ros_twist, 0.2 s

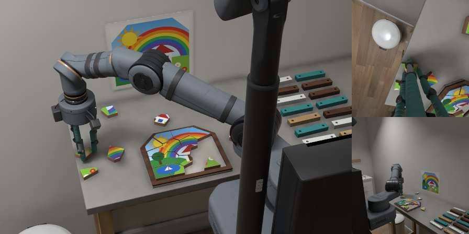R 519 446 804, 0 0 -100, 91 -41 0, 36. Base. Camera -728 488 1947, 74 -19 -64, -27 -96 -2

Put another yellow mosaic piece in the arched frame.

twist: {linear: {x: 0.000, y: 0.000, z: 0.050}, angular: {x: 0.00, y: 0.00, z: 0.00}}
gripper: {position: 0.000}
cmd_vel: {linear: {x: 0.000, y: 0.000}, angular: {z: 0.00}}
